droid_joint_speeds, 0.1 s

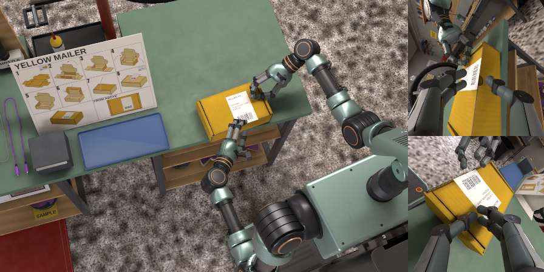R joints 30 -8 63 43 -96 -46, 545 4 922, -10 75 -65, 62 56 55, 0, tips 0 -6 143, 12 10 147, -12 10 147. L joints -18 8 106 79 -50 -53, 453 100 921, 61 -74 -28, -50 -9 -86, 33, tips 0 26 145, 12 -25 147, -12 -24 147. Torso joints 792. Base. Camera -38 529 2583, 29 -17 -94, -41 -91 4

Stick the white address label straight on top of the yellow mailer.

[0.00, 0.00, 0.00, 0.00, 0.00, 0.00, 0.83, 0.000, -0.021, 0.000, 0.000, 0.000, 0.000, 0.000, 0.000, 0.000, 0.15, -0.05, -0.08, -0.09, -0.04, 0.07, 0.74, 0.000, 0.000, 0.000, 0.000, 0.000, 0.000, 0.000, 0.000, 0.000, 0.000, 0.000, 0.000, 0.00]
